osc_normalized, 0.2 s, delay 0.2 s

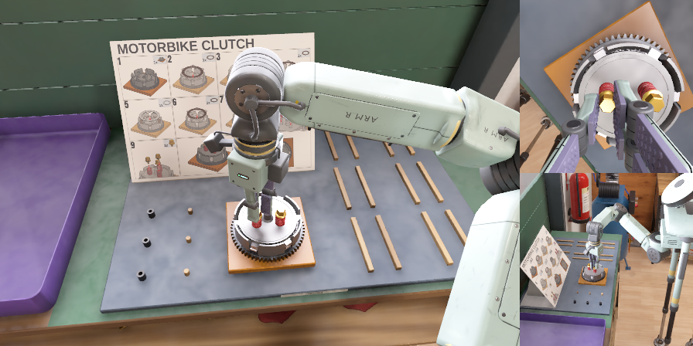R 595 149 117, -1 0 -100, 85 -52 -1, 13. Camera 225 178 590, 69 -7 -72, -10 -100 0

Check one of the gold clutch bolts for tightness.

[-0.004, 0.005, 0.000, 0.012, -0.013, -0.478, 1.00]
